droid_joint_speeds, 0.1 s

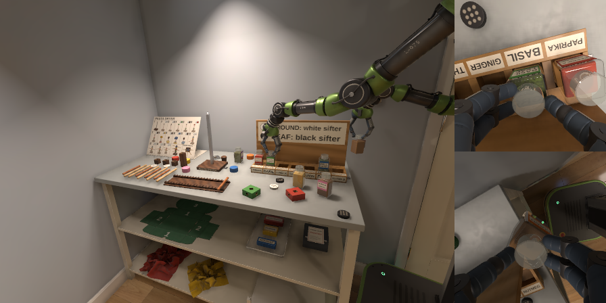R joints -13 -25 135 -14 -72 -160, 356 -183 184, 0 0 -100, -99 12 0, 28, tips 0 -24 145, 12 22 146, -12 21 147. L joints -15 38 45 -9 -45 -164, 726 61 112, -2 -1 -100, 100 -7 -2, 29, tips 0 24 146, 12 -23 147, -12 -23 147. Torso joints 764. Base. Camera 224 1038 478, 61 -73 -31, -78 -62 -6

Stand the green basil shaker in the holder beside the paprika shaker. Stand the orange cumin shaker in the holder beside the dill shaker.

[0.00, 0.00, 0.00, 0.00, 0.00, 0.00, 0.89, 0.000, 0.000, 0.000, 0.000, 0.000, 0.000, 0.000, 0.000, 0.000, 0.00, -0.01, 0.07, 0.01, -0.06, -0.01, 0.73, 0.000, 0.014, 0.001, 0.000, -0.016, 0.001, 0.000, -0.025, 0.001, 0.000, 0.000, 0.000, 0.00]
